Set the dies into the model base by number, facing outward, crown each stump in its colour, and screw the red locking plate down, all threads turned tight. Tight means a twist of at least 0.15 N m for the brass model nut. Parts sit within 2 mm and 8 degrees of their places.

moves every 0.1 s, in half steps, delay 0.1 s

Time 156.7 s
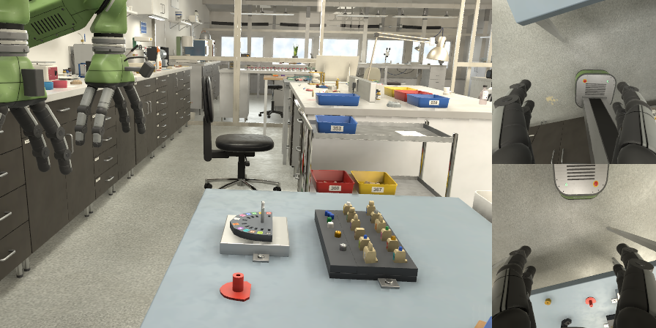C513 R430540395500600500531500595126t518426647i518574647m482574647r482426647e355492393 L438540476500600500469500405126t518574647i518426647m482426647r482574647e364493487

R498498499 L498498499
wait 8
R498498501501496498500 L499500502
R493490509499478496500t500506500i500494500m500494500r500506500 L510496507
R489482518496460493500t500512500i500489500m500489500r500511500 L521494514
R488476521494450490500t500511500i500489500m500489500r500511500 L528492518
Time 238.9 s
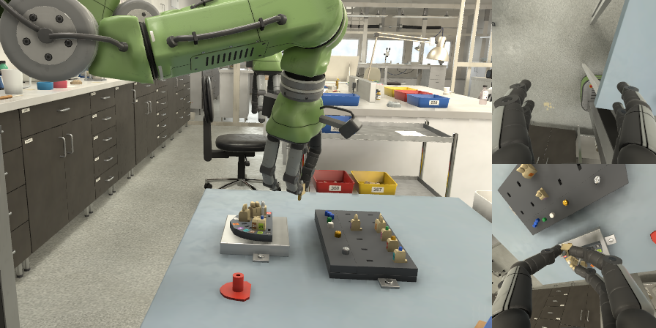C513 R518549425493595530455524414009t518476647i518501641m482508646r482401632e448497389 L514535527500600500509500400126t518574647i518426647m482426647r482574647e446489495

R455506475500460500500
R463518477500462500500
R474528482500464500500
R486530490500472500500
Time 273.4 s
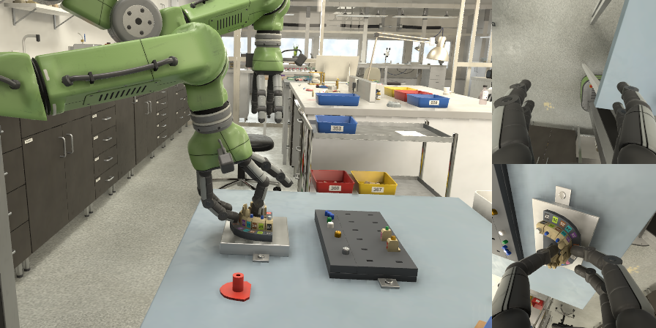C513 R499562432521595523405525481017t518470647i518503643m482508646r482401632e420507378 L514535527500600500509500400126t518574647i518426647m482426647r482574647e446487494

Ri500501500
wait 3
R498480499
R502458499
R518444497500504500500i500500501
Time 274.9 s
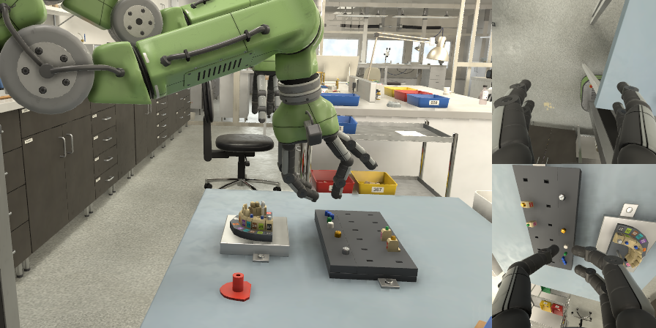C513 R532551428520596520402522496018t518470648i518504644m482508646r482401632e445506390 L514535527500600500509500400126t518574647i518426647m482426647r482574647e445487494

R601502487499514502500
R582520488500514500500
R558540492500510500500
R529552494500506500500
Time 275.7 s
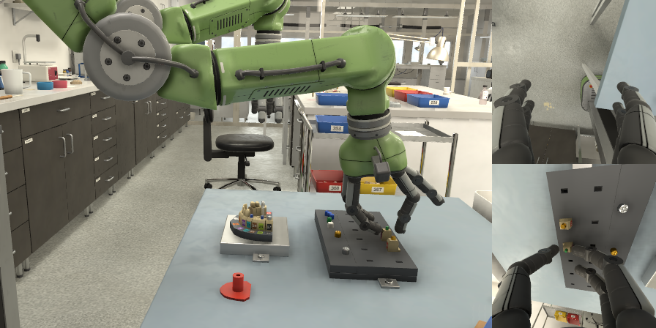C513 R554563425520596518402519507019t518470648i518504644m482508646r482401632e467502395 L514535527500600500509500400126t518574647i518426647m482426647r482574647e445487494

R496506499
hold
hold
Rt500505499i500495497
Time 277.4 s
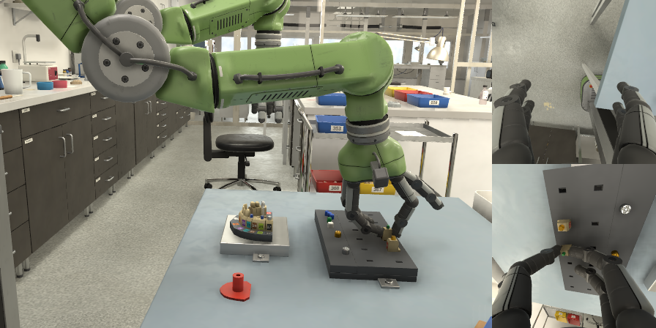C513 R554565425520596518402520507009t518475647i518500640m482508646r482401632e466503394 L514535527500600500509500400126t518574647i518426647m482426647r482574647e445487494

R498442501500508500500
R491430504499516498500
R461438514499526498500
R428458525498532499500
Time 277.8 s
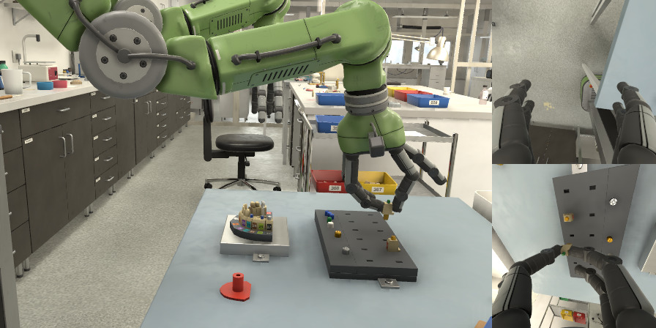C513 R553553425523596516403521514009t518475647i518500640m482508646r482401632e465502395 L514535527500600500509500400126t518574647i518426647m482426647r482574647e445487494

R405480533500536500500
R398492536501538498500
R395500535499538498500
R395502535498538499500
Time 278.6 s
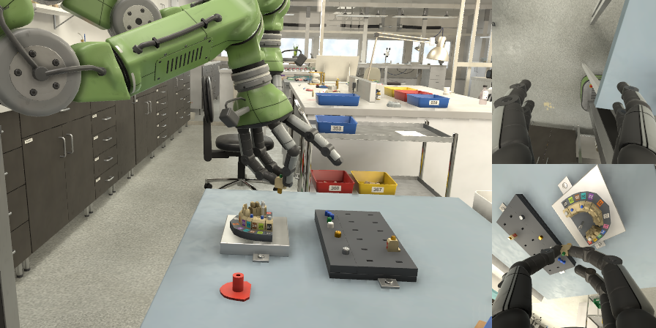C513 R515549439530595500424524560009t518475647i518500640m482508646r482401632e439507390 L514535527500600500509500400126t518574647i518426647m482426647r482574647e445487494

R441518519500524500500
R464530511500518500500
R484530506500512500500
R494526500502506501500
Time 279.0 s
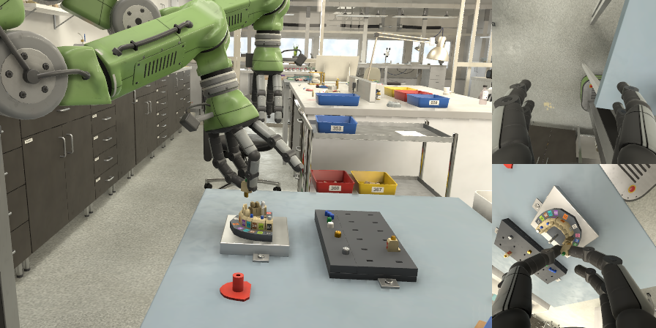C513 R504553442531595495435525571009t518475647i518500640m482508646r482401632e435508388 L514535527500600500509500400126t518574647i518426647m482426647r482574647e445487494

R498514499
R499504498500502500500
hold
R498498499500500500500
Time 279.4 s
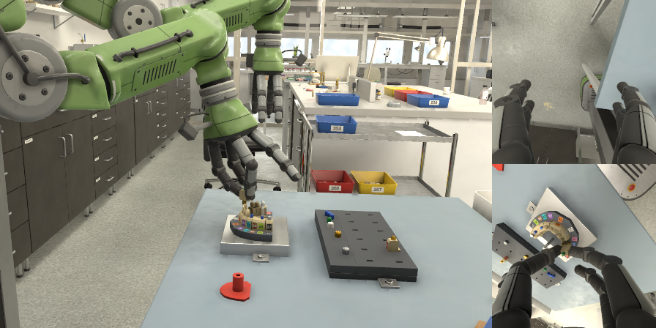C513 R504556442531595494436525573009t518475647i518500640m482508646r482401632e435508388 L514535527500600500509500400126t518574647i518426647m482426647r482574647e445487494

hold
hold
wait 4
R499504498499502498500
R499508498497504497500
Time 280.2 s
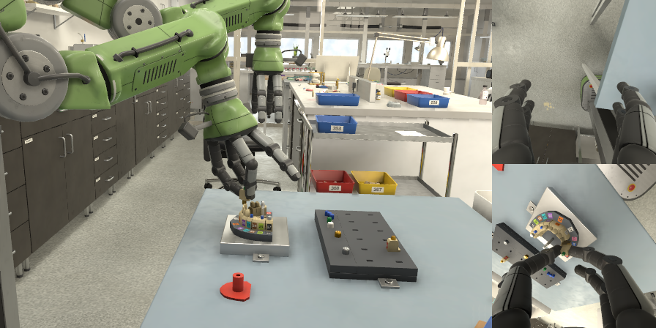C513 R504556442531595494436525573009t518475647i518500640m482508646r482401632e435508388 L514535527500600500509500400126t518574647i518426647m482426647r482574647e445487494

R498510499497504497500
R498510499
R499510498
R499508496
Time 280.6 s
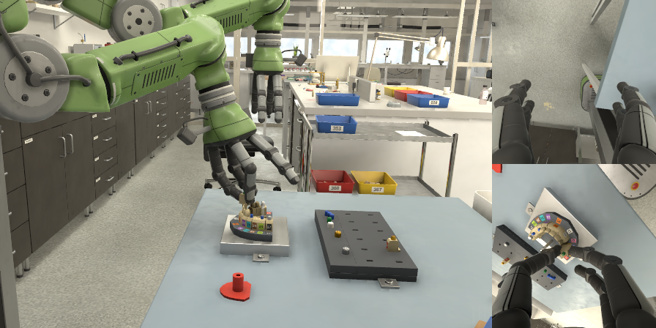C513 R504558442532594492438527574009t518475647i518500640m482508646r482401632e435509388 L514535527500600500509500400126t518574647i518426647m482426647r482574647e445487494

R501506496
R502504494
R504504493t500500499i500498500
R505502491i500497500
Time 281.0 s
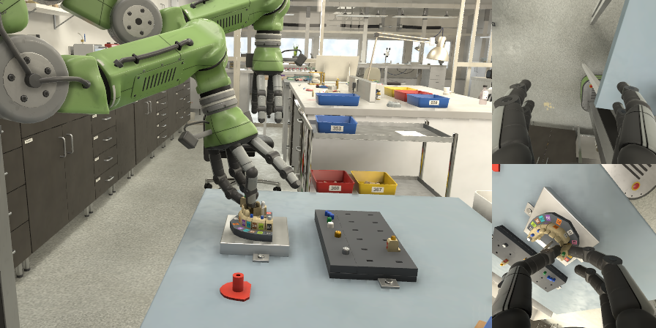C513 R504559442532594492438527574009t518475647i518500640m482508646r482401632e435509388 L514535527500600500509500400126t518574647i518426647m482426647r482574647e445487494

R504500493i500496499
R502500494t500503499i500494498
R501502496t500506499i500494497
R499502498t500508499i500494496
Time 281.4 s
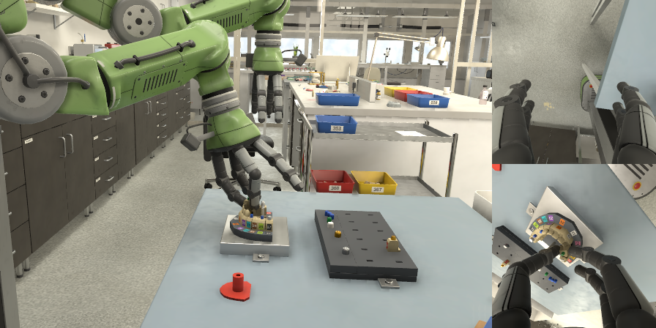C513 R506560441532594492438527574010t518473646i518499641m482508646r482401632e435509388 L514535527500600500509500400126t518574647i518426647m482426647r482574647e445487494

R498504499
R498508499499500498500
R498508499495500495500t500502499i500499499
R496506501493500494500t500503499
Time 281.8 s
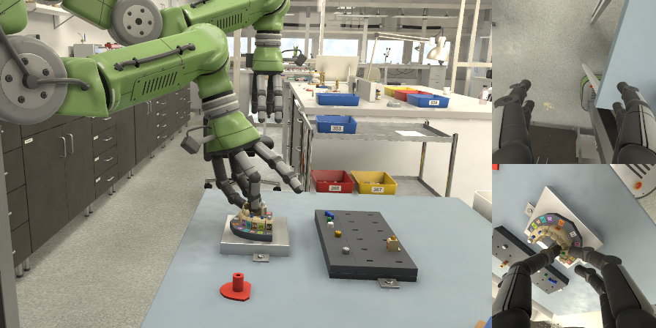C513 R506561441533594491439528574009t518475647i518500641m482508646r482401632e435509388 L514535527500600500509500400126t518574647i518426647m482426647r482574647e445487494

R496504501495500495500t500504498i500498498
R498504499497500497500t500506498i500496498
R498502499t500507498i500494497
Ri500493497
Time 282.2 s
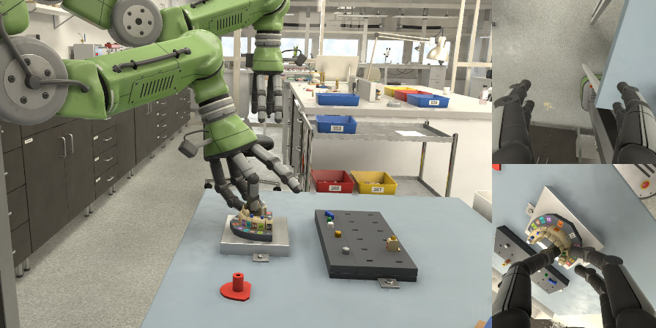C513 R505562441536593488439533573010t518475646i518501641m482508646r482401632e435509388 L514535527500600500509500400126t518574647i518426647m482426647r482574647e445487494

hold
hold
Rt500495500i500505504
Rt500492500i500507504
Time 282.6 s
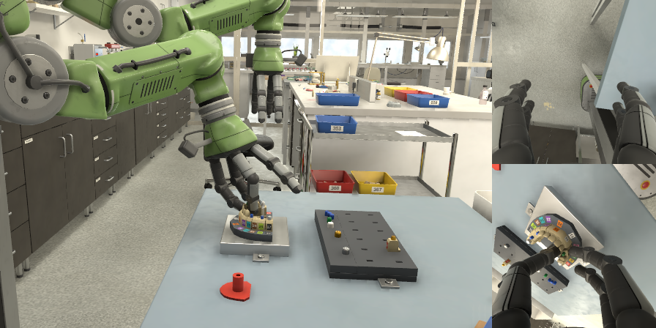C513 R505562441535593488439533573010t518475646i518500641m482508646r482401632e435509388 L514535527500600500509500400126t518574647i518426647m482426647r482574647e445487494

Rt500490499i500508504
Rt500496500i500504502
Rt500502500i500499500
Ri500497499
Rt500504500i500496499
Ri500498499
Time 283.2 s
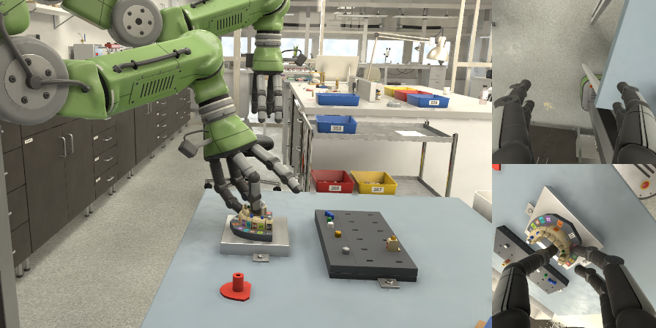C513 R505562441535593488439533573020t518469646i518505644m482508646r482401632e435509388 L514535527500600500509500400126t518574647i518426647m482426647r482574647e445487494

Ri500499500
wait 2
R499478498
R501458496500498500500
R518442488500488500500
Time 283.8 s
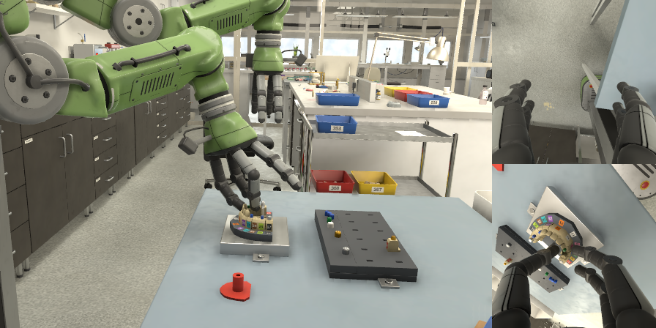C513 R505559441536593488439533573017t518471646i518504644m482508646r482401632e435509388 L514535527500600500509500400126t518574647i518426647m482426647r482574647e445487494

R538444477501476502500
R564462464503468505500
R583488455502462507500
R591500449502460507500
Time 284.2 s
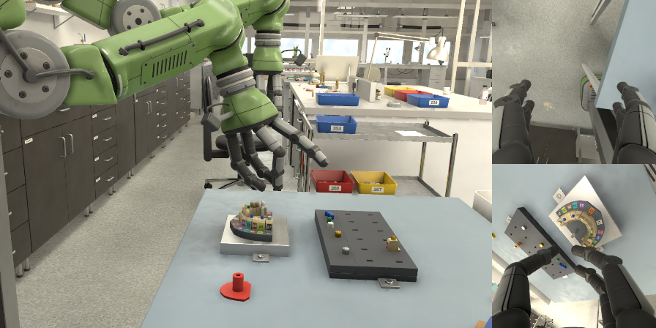C513 R515550436534594496427530561017t518471646i518504644m482508646r482401632e436508389 L514535527500600500509500400126t518574647i518426647m482426647r482574647e445487494

R593500450503460505500
R591500449503462505500
R591502449503460505500
R589500448503460505500
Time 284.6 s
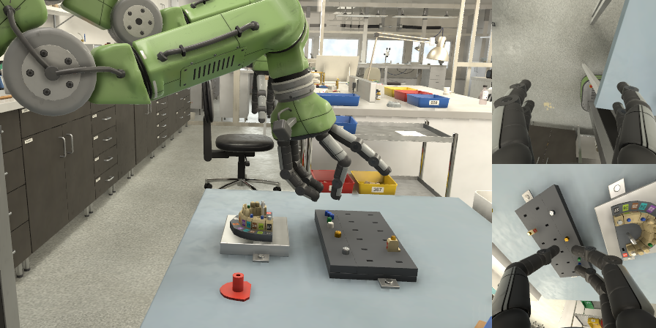C513 R534551426529595507411524539017t518471646i518504644m482508646r482401632e445507391 L514535527500600500509500400126t518574647i518426647m482426647r482574647e445487494

R587502450503462503500
R575518457501464502500
R560536465501466502500
R533550480501478502500
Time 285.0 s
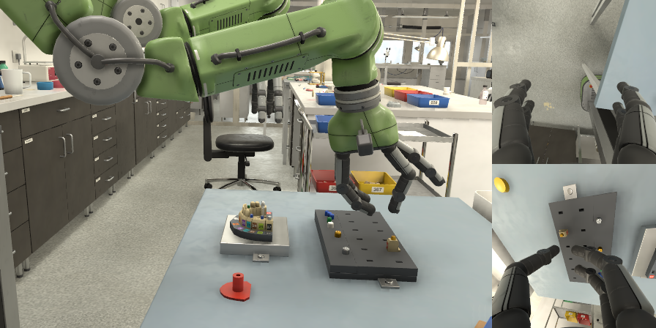C513 R551554417522596516403520514017t518471646i518504644m482508646r482401632e460503392 L514535527500600500509500400126t518574647i518426647m482426647r482574647e445487494

R510550493500490500500
R496542499
R496528501
R496514501
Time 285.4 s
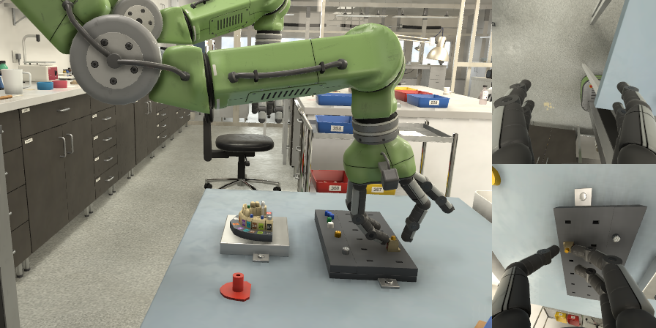C513 R554563415520596518402520506017t518471646i518504644m482508646r482401632e465503391 L514535527500600500509500400126t518574647i518426647m482426647r482574647e445487494

hold
hold
hold
R498500499t500505500i500495496
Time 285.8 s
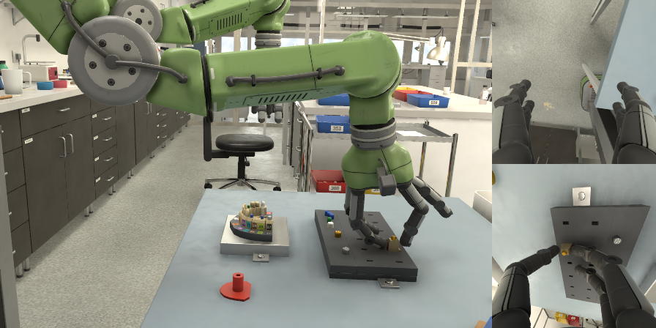C513 R554565415521596518402520507017t518471646i518504644m482508646r482401632e465503391 L514535527500600500509500400126t518574647i518426647m482426647r482574647e445487494

hold
hold
Rt500503500i500496497
Rt500505500i500494496
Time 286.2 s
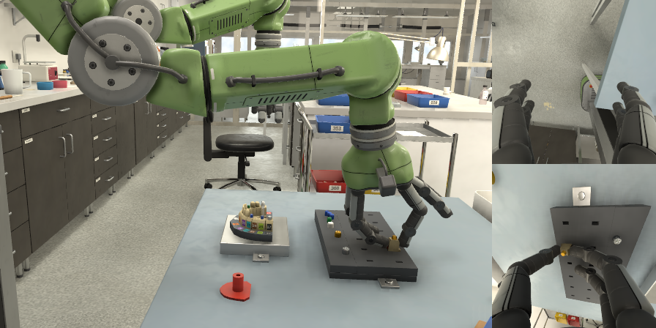C513 R554565416521596518402520507011t518474647i518501642m482508646r482401632e465503391 L514535527500600500509500400126t518574647i518426647m482426647r482574647e445487494

Rt500508499i500493495
Rt500509499i500492495
Rt500510498i500491495
Rt500510497i500490495
hold
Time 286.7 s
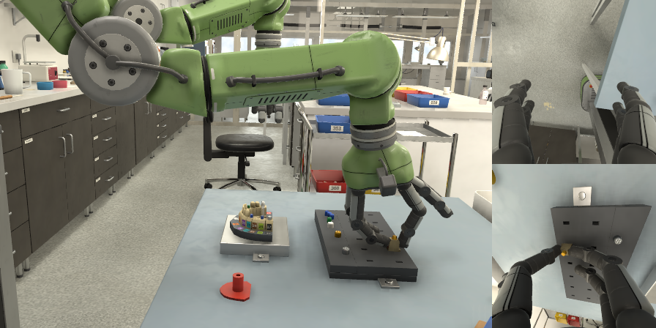C513 R554565416521596518402520507009t518475647i518500641m482508646r482401632e465503391 L514535527500600500509500400126t518574647i518426647m482426647r482574647e445487494

hold
R498482499
R498464499500502500500
R500446500500510500500
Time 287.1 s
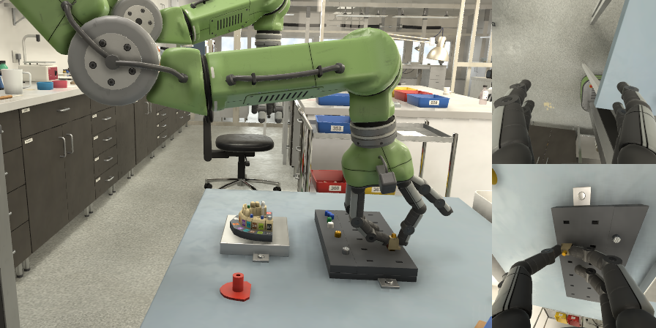C513 R554563416521596518402520507009t518476647i518501641m482508646r482401632e465503391 L514535527500600500509500400126t518574647i518426647m482426647r482574647e445487494

R499442504500522500500
R493444509500532500500
R483454516498536499500
R473470523498538499500
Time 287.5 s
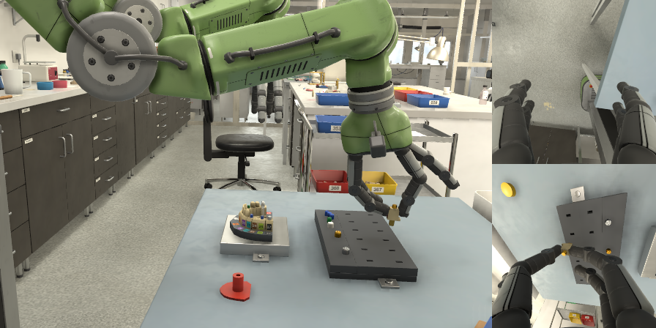C513 R553552417524596514405520523009t518476647i518501641m482508646r482401632e464502392 L514535527500600500509500400126t518574647i518426647m482426647r482574647e445487494

R465484529498540499500
R460494530500540500500
R458498532500540500500
R458502530498540499500
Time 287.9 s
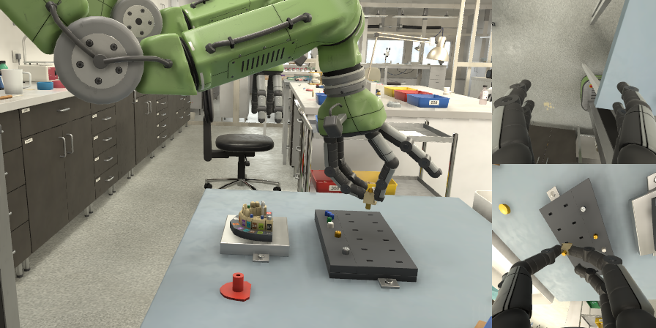C513 R546549422527596506415521548009t518476647i518501641m482508646r482401632e459503394 L514535527500600500509500400126t518574647i518426647m482426647r482574647e445487494

R458500530498540499500
R461500528498538499500
R461498528500538500500
R459500528501540498500
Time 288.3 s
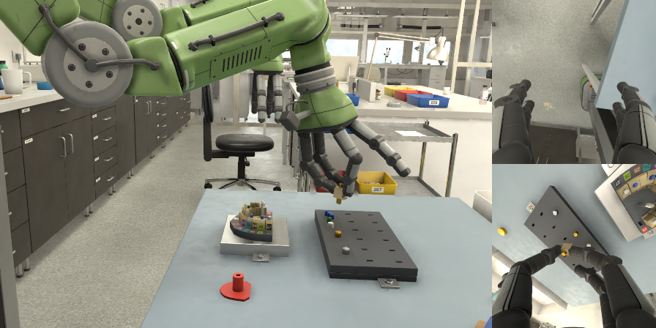C513 R539549428528596496432523570009t518476647i518501641m482508646r482401632e454504396 L514535527500600500509500400126t518574647i518426647m482426647r482574647e445487494

R459500528501540498500
R457500527498540499500
R459498526498540499500
R459500526500540500500
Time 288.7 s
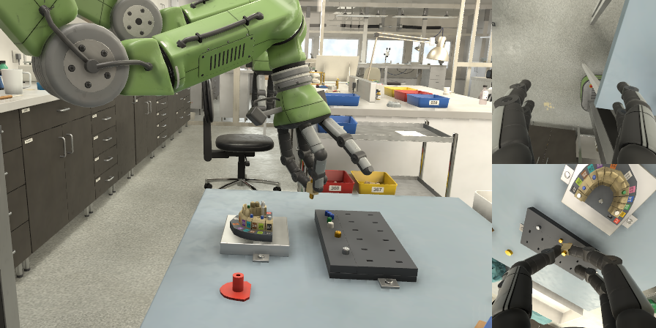C513 R530549434527595488455524586009t518476647i518501641m482508646r482401632e451505398 L514535527500600500509500400126t518574647i518426647m482426647r482574647e445487494

R459500526500538500500
R457500525500538500500
R460504524498540499500
R466516517498538499500
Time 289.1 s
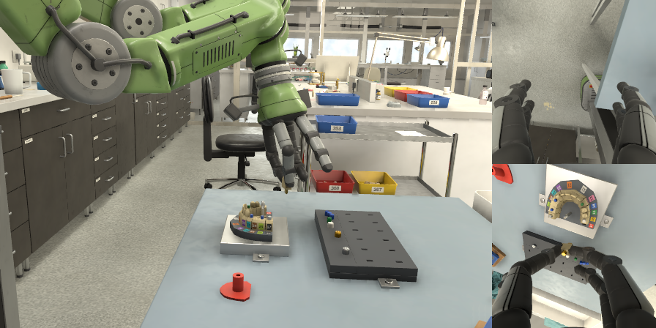C513 R522549439523595480481524595009t518476647i518501641m482508646r482401632e451504401 L514535527500600500509500400126t518574647i518426647m482426647r482574647e445487494

R476528510500536500500
R487530503499526502500
R496524499500516500500
R499514498
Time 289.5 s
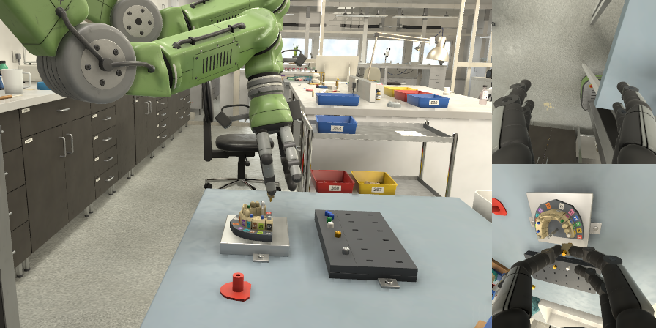C513 R518554442518595474502526597009t518476647i518501641m482508646r482401632e452505404 L514535527500600500509500400126t518574647i518426647m482426647r482574647e445487494

R499504498502502501500
hold
hold
hold
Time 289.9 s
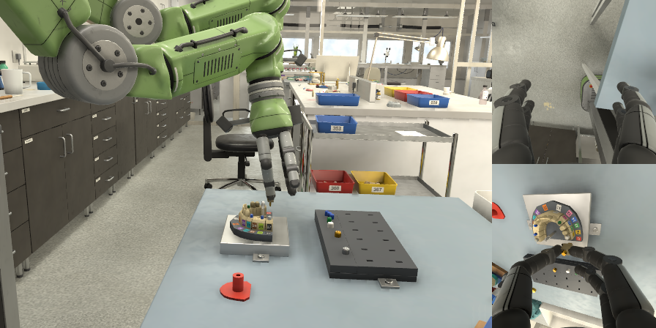C513 R518556441517595475504525597009t518476647i518501641m482508646r482401632e452505404 L514535527500600500509500400126t518574647i518426647m482426647r482574647e445487494

R501500498
hold
hold
hold
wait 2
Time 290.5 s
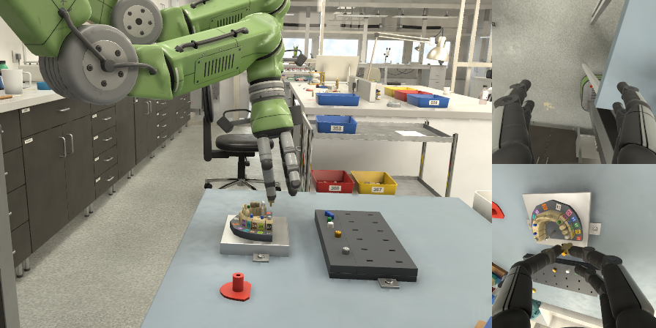C513 R518556441517595475504525597009t518476647i518501641m482508646r482401632e452505404 L514535527500600500509500400126t518574647i518426647m482426647r482574647e445487494

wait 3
R499500498498502499500
R499504496496508499500
R499508496497510497500
R497510495
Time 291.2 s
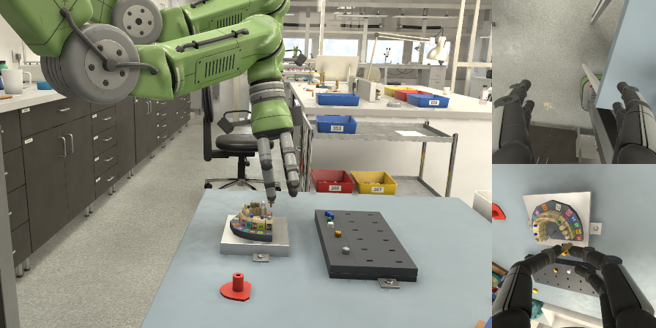C513 R518556441517595473507527596009t518476647i518501641m482508646r482401632e452505405 L514535527500600500509500400126t518574647i518426647m482426647r482574647e445487494

R497510497
R497508497
R497506497
R497504497
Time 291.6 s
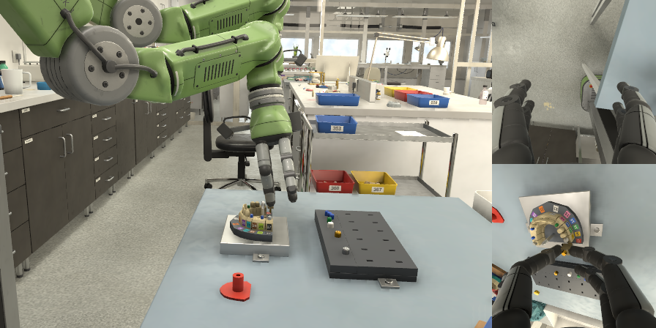C513 R518559441517594472509527596009t518476647i518501641m482508646r482401632e452505404 L514535527500600500509500400126t518574647i518426647m482426647r482574647e445487494

R497504497
R497504497
R496506499
R498508499498500501500
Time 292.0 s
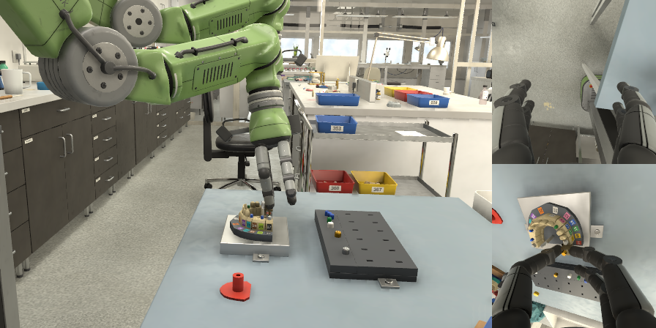C513 R518560441517594472509527596009t518476647i518501641m482508646r482401632e452506404 L514535527500600500509500400126t518574647i518426647m482426647r482574647e445487494

R498508499494500500500
R498508499492500500500
R498508501494500500500
R498504501496500501500t500500499i500498499
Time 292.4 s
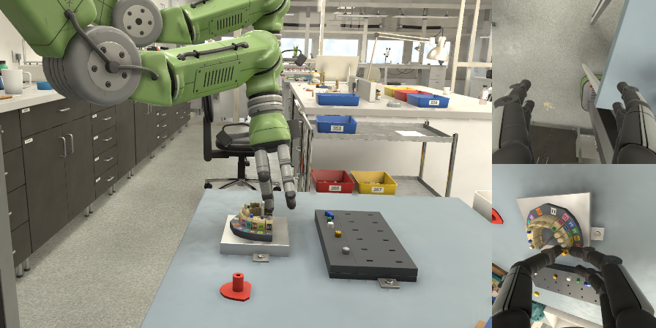C513 R518562441517593468509531595009t518476647i518501641m482508646r482401632e453505406 L514535527500600500509500400126t518574647i518426647m482426647r482574647e445487494

R498502499t500499499i500496498
R499500498498500499500i500495497
Rt500502498i500494497
Rt500505498i500494497
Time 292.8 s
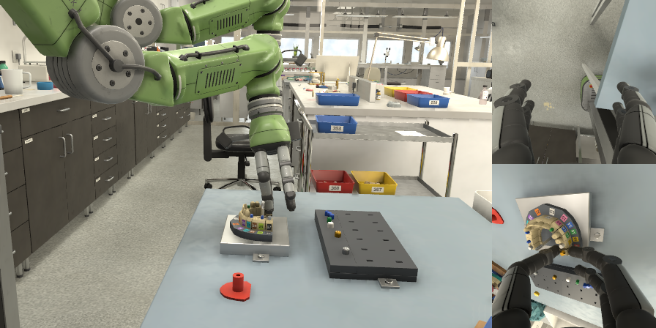C513 R518562441517592466509533594011t518473647i518499640m482508646r482401632e453505407 L514535527500600500509500400126t518574647i518426647m482426647r482574647e445487494

Rt500508498
Rt500502499i500502503
Rt500499500i500504504
Rt500497500i500505504
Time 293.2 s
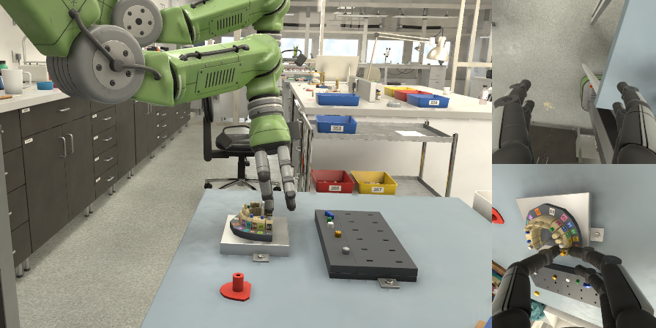C513 R518562441517592466509533594011t518474646i518501642m482508646r482401632e453505407 L514535527500600500509500400126t518574647i518426647m482426647r482574647e445487494

Rt500496500i500508504
Rt500497501i500504502
Rt500499501i500501500
Ri500498499
Rt500501500i500498498
Ri500499499
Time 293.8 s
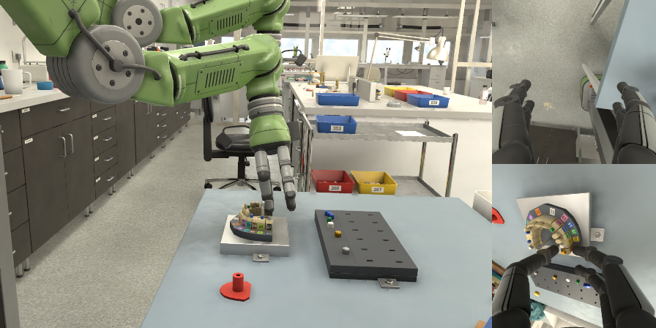C513 R518562441517592466509533594018t518470647i518504644m482508646r482401632e453505407 L514535527500600500509500400126t518574647i518426647m482426647r482574647e445487494

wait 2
R499482498
R499466498
R498456499
R498458499
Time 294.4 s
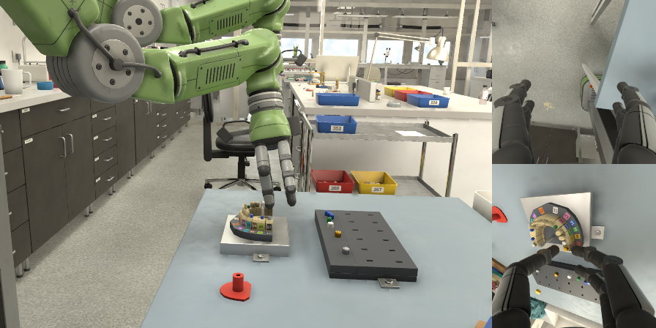C513 R518559441517593466509533594018t518471647i518504644m482508646r482401632e453504407 L514535527500600500509500400126t518574647i518426647m482426647r482574647e445487494

R499470498
R499488498
hold
hold
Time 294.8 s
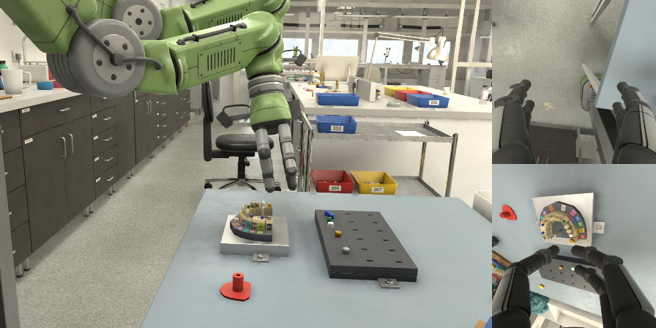C513 R518553441517593466509533594018t518471647i518504644m482508646r482401632e454503407 L514535527500600500509500400126t518574647i518426647m482426647r482574647e445487494

R499500496511500505500t500491494i500510487m500527496r500530515
R499500496522500510500t500495489m500525485r500536515
R500500494529500514500t500499485m500521484
R500500494529500514500t500506489m500507488r500519503
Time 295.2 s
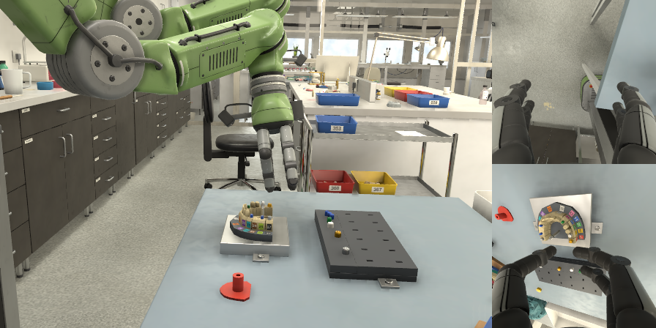C513 R518553441514595473508526596027t518465641i518509634m482523642r482422643e454504405 L514535527500600500509500400126t518574647i518426647m482426647r482574647e445487494

R500500494527500514500t500506494m500496495r500514500
R499500496525500513500m500489499r500512500
R501500496522500510500t500503500m500488500r500513500
R503500497516496509500t500503500m500488500r500513498
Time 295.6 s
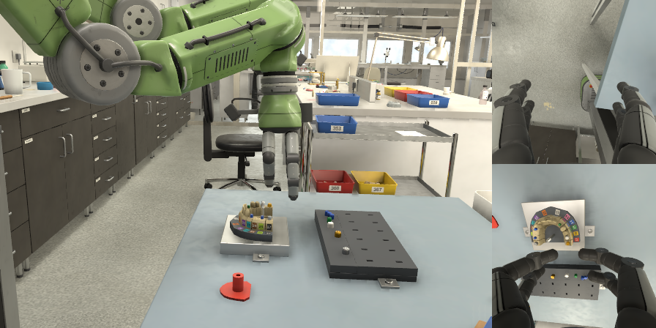C513 R518554441504600492506508600026t518472631i518514631m482526630r482445646e454505401 L514535527500600500509500400126t518574647i518426647m482426647r482574647e445487494

R512500501509476505500t500504500m500495500r500513494
R523502508504454501500t500504500m500496500r500513489
R530500511502440501500t500507500m500498500r500513486
R532500511500436500500t500510500r500511490
